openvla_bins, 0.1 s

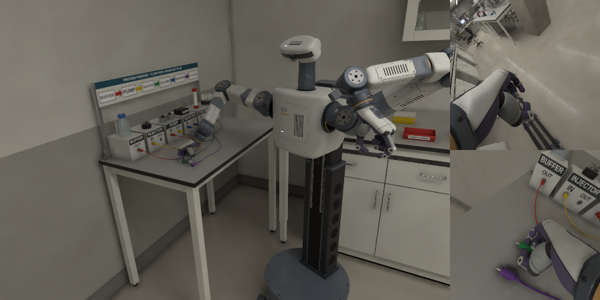R -206 72 1577, -5 99 14, -89 -11 44, 0, tips 18 35 105, 19 57 107, 6 44 71, -10 40 63, -21 39 57. L 410 20 845, -1 95 32, -60 -26 75, 13, tips 17 -27 107, 18 -67 108, 7 -44 74, -10 -40 66, -21 -39 60. Base. Camera 1546, -6 -93 -37

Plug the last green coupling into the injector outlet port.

127 120 125 127 130 129 0 128 128 128 128 127 128 128 128 128 128 128 128 128 128 127 128 128 128 128 128 128 36 128 128 128 128 128 128 128 128 128 128 128 128 128 128 128 128 128 128
